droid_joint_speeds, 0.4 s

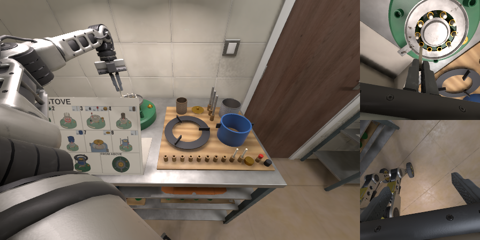R joints 138 103 -115 134 -81 113 -145, 250 -379 213, 0 0 -100, 0 -100 0, 110. L joints 116 72 -112 55 -78 103 43, 398 578 218, -8 -15 -98, 87 -50 0, 6. Torso joints 458. Base. Head 33 41. Camera 111 46 479, 63 41 -66, 54 -84 0

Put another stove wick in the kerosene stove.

[0.00, 0.00, 0.00, 0.00, 0.00, 0.00, 0.00, 0.00, -0.05, 0.03, -0.01, 0.05, -0.01, -0.08, 0.02, 0.95, 0.000, 0.000, 0.000, 0.000, 0.00, 0.00]
